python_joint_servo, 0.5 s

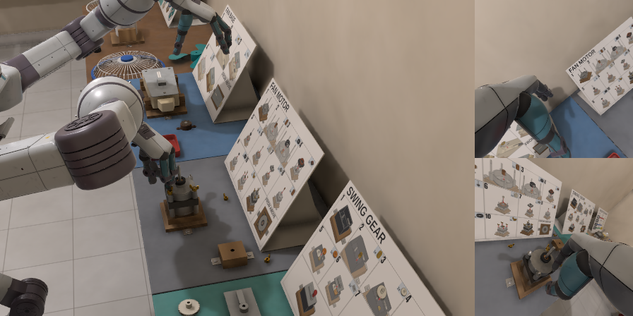R joints 148 20 -102 125 80 -106 140, 592 18 122, 4 -3 -100, 77 -64 5, 17, tips 21 30 153, 23 81 154, 9 54 93. L joints 119 66 -47 108 75 -97 34, 709 397 321, 0 0 -100, -100 0 0, 119, tips 22 14 152, 30 -130 154, 6 -130 154. Torso joints 291. Camera 737 -1276 1004, 3 84 -54, 100 -5 -2
right.servo_j([2.578, 0.357, -1.786, 2.188, 1.389, -1.850, 2.449])
right.gripper.move(0.017)
right.move_thumb(0.021, 0.030, 0.153)
right.move_index(0.023, 0.081, 0.154)
right.move_middle(0.009, 0.054, 0.093)
left.servo_j([2.079, 1.154, -0.815, 1.884, 1.313, -1.694, 0.602])
left.gripper.move(0.119)
left.move_thumb(0.022, 0.014, 0.152)
left.move_index(0.030, -0.130, 0.154)
left.move_middle(0.006, -0.130, 0.154)
torso.move(0.291)

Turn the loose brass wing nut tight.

right.servo_j([2.588, 0.398, -1.805, 2.186, 1.365, -1.827, 2.406])
right.gripper.move(0.021)
right.move_index(0.021, 0.088, 0.155)
left.servo_j([2.081, 1.153, -0.814, 1.883, 1.313, -1.696, 0.602])
torso.move(0.290)
